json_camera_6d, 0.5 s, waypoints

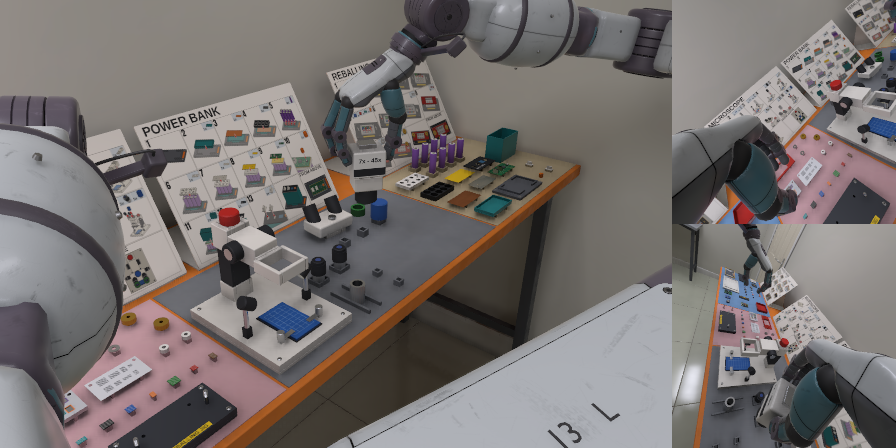R 53 -123 985, 1 88 48, -98 11 -17, 52, tips 22 22 153, 30 94 155, 5 95 154. L -290 78 682, 2 88 47, 49 40 -78, 42, tips 21 -27 153, 30 -89 155, 6 -89 154. Base. Camera 608, -2 -88 -47
{"right": {"position": [0.053, -0.123, 0.985], "rotation": [0.197, 0.468, -0.862, -0.980, 0.106, -0.167], "gripper": 0.052, "thumb": [0.022, 0.022, 0.153], "index": [0.030, 0.094, 0.155], "middle": [0.005, 0.095, 0.154]}, "left": {"position": [-0.290, 0.078, 0.682], "rotation": [0.873, -0.241, 0.423, 0.487, 0.400, -0.777], "gripper": 0.042, "thumb": [0.021, -0.027, 0.153], "index": [0.030, -0.089, 0.155], "middle": [0.006, -0.089, 0.154]}, "base": [0.000, 0.000, 0.000]}

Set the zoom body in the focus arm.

{"right": {"position": [-0.077, -0.047, 0.852], "rotation": [0.733, 0.332, -0.594, -0.680, 0.358, -0.640], "gripper": 0.037, "thumb": [0.024, 0.047, 0.148], "index": [0.030, 0.078, 0.152], "middle": [0.006, 0.086, 0.152]}, "left": {"position": [-0.290, 0.078, 0.682], "rotation": [0.873, -0.241, 0.423, 0.487, 0.401, -0.776], "gripper": 0.042, "thumb": [0.021, -0.027, 0.153], "index": [0.030, -0.089, 0.155], "middle": [0.006, -0.089, 0.154]}, "base": [0.000, 0.000, 0.000]}
